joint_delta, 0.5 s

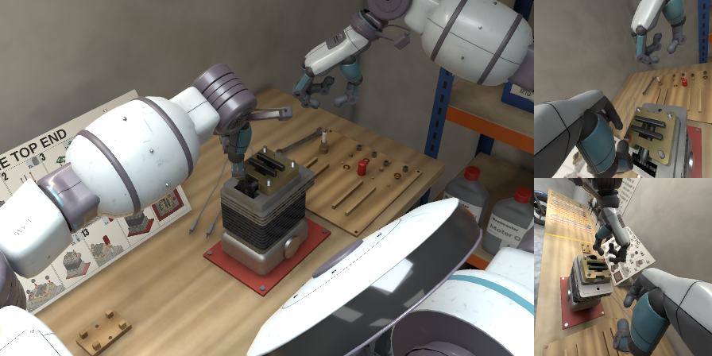R joints 16 100 37 99 123 -74 -34, 639 -494 1089, 1 -1 -100, 65 76 0, 13, tips 24 34 133, 26 82 135, 9 54 92. L joints 140 9 -83 98 75 -75 55, 669 -271 1052, 0 0 -100, -79 61 0, 12, tips 24 -35 134, 26 -81 136, 9 -54 93. Torso joints 286. Base. Camera -30 322 1786, 55 -53 -65, -70 -71 -1

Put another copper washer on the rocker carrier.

R514381483490413456450501t500500501i500500500m500500500 L492609527587556521396500t500501500i500500500m500500500 T499 B500500500
